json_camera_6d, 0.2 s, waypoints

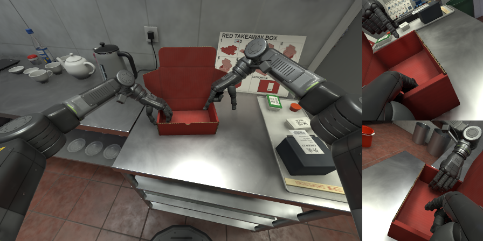R 154 -53 549, 0 85 53, -100 1 -1, 71, tips 15 -12 123, 16 104 124, 6 44 74, -10 40 66, -21 39 60. L -90 7 613, 14 81 57, -99 11 9, 39, tips 15 -19 124, 21 -74 125, 5 -73 125, -13 -73 121, -27 -76 109. Base. Head 0 38. Camera 1274, 0 -68 -73
{"right": {"position": [0.154, -0.053, 0.549], "rotation": [0.010, 0.528, -0.849, -1.000, 0.007, -0.008], "gripper": 0.071, "thumb": [0.015, -0.012, 0.123], "index": [0.016, 0.104, 0.124], "middle": [0.006, 0.044, 0.074], "ring": [-0.010, 0.040, 0.066], "little": [-0.021, 0.039, 0.060]}, "left": {"position": [-0.090, 0.007, 0.613], "rotation": [-0.007, 0.577, -0.817, -0.990, 0.108, 0.085], "gripper": 0.039, "thumb": [0.015, -0.019, 0.124], "index": [0.021, -0.074, 0.125], "middle": [0.005, -0.073, 0.125], "ring": [-0.013, -0.073, 0.121], "little": [-0.027, -0.076, 0.109]}, "base": [0.000, 0.000, 0.000], "head": [0.006, 0.665]}

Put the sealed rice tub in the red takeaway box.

{"right": {"position": [0.154, -0.053, 0.549], "rotation": [0.010, 0.528, -0.849, -1.000, 0.007, -0.008], "gripper": 0.071, "thumb": [0.015, -0.012, 0.124], "index": [0.016, 0.106, 0.123], "middle": [0.006, 0.043, 0.075], "ring": [-0.010, 0.040, 0.066], "little": [-0.021, 0.039, 0.060]}, "left": {"position": [-0.090, 0.006, 0.613], "rotation": [-0.003, 0.576, -0.817, -0.990, 0.111, 0.082], "gripper": 0.040, "thumb": [0.015, -0.019, 0.124], "index": [0.021, -0.074, 0.125], "middle": [0.005, -0.074, 0.125], "ring": [-0.013, -0.075, 0.122], "little": [-0.027, -0.077, 0.109]}, "base": [0.000, 0.000, 0.000], "head": [0.007, 0.666]}
